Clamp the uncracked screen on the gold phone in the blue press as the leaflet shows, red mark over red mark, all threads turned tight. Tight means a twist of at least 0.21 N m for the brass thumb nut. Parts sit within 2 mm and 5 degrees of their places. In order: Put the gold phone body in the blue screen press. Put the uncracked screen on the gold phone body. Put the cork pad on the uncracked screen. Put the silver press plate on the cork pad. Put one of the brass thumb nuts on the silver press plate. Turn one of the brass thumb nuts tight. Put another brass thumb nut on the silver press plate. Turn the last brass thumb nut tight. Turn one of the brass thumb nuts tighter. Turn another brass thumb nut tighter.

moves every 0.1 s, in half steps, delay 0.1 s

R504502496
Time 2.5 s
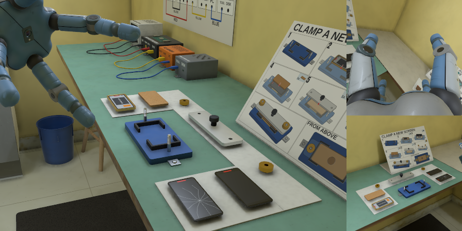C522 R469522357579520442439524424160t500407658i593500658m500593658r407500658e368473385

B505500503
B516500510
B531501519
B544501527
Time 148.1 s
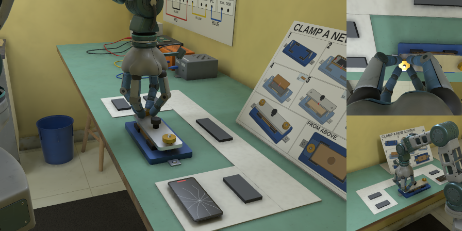C522 R483580461500600500464500407023t500480657i521500658m500522658r479500658e433481432

R500502500500526500500i468501480m499465478r533501479
R502502501500528500500
R502502501500518500500i468501480m499467479r532501480
hold
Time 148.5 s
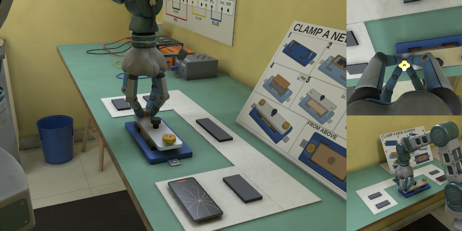C522 R483580461501600500448500415021t500480656i521500657m500520658r480500657e432481432

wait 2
Rt500513494i478501488m499478488r522501488
R501500503499500502500t500503499i495500498m500494498r505500498
R501502503499498502500t500498500i502500500m500502500r498500500
R504502502500490500500t500497500i503500500m500504500r496500500
R504502502500452500500t500497499i503500499
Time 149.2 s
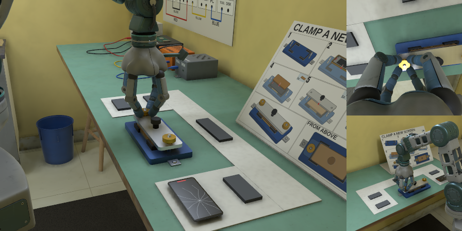C522 R483580461500600499448500415025t500478657i523500658m500522658r479500658e432481433

R504502502500410500500e471488482
R503502503499386502500r499500500
R501502503499390502500m500501500
R503504503500428500500t500500501i501500501m500502500r498500500
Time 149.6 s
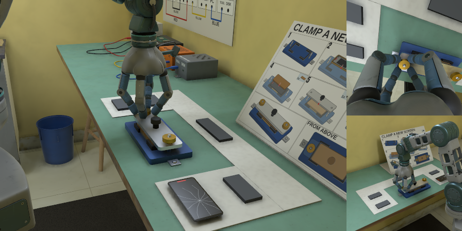C522 R482580461500600499499499400030t500475656i525500657m500525658r476500657e432481432

Rt500499501i501500500
Ri501500500
hold
hold
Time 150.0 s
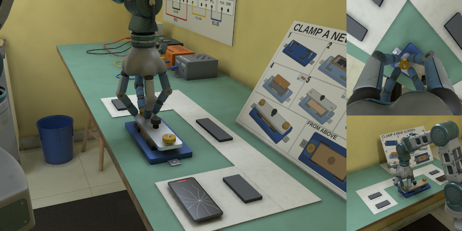C522 R482580461501600500531499405033t500474657i526500657m500526658r474500658e432480432

Ri499500500m500498499r501500500
Rt500504500i495500500m500494499r505500500
R504502502m500494500
R504502502500502500500t500504500i495500500r505500500
R504502502500506500500i501500500m500501500r505500500
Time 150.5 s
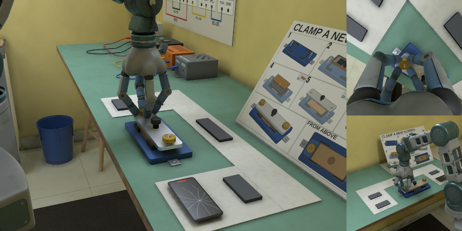C522 R483580461501600500530499405026t500477657i523500658m500523658r478500658e432480432

R503502503499528502500t500502499i496500498m500495498r504500498
R503504503499550502500t500506497i489500495m500488495r510500495
R504504502500562500500t500510495i482500492m500482492r515500492
R503502503501562498500m500483491r516500491
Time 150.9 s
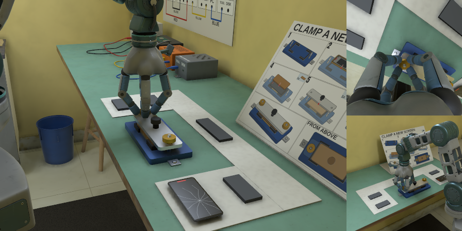C522 R483580461500600499506499400023t500479657i522500657m500521657r479500657e433481432

R503502503500540500500m500484492r516500492
R503502503500516500500
hold
hold
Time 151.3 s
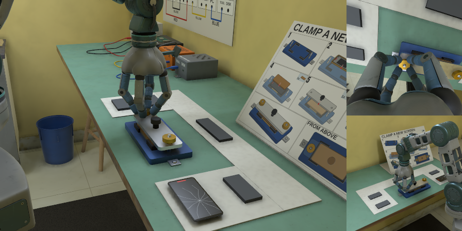C522 R483580461500600500484500401024t500479657i522500657m500521657r479500657e432481432

R503502503500514500500t500515493i476500487m500475486r524500487
R503502503500524500500t500519490i470500482m500469481r530500482
R504502502500530500500t500519489i469500481m500468480r530500481
R504502502500530500500
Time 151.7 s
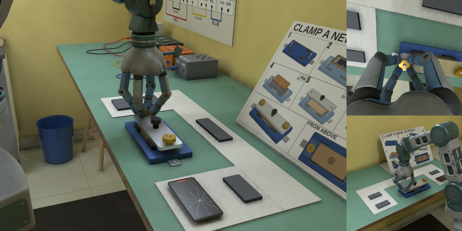C522 R482580461501600499475500403023t500479656i522500657m500521657r480500657e432481432

R504502502500522500500r530500481
hold
Rt500518491i467500480m500468479r527500483
hold
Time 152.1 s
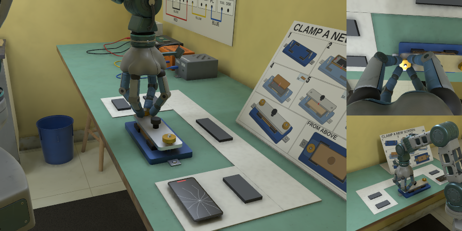C522 R482580462501600499465500406022t500480656i524500658m500521657r482500656e432481433

hold
Rt500509496i482500492m500483492r514500493
Rt500500499i501500500m500499500r499500500
Rt500498500i502500500m500502500r498500500
Rt500496500i504500500m500504500r496500500
Rt500493500i506500499m500508499r492500500
Rt500492500i505500499r490500500
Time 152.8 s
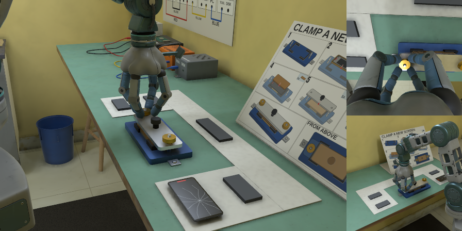C522 R483580461501600499464500407030t500476656i527500658m500525658r477500657e432481433

Rt500495501i502500500
Rm500501500r497500500
hold
hold
Rr500500501
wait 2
R503500503t500487500i512500500m500512500r488500500
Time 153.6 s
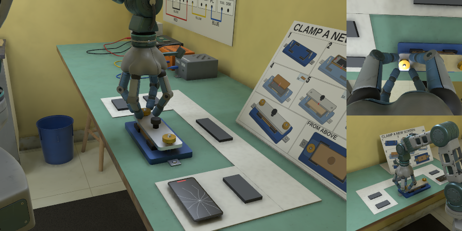C522 R483580461501600500464500407041t500470657i530500658m500530657r469500658e432481432

R503496503t500481500i519500500m500519500r481500500
R504484502
R502468501502500501500t500492500
R503444497506496500500
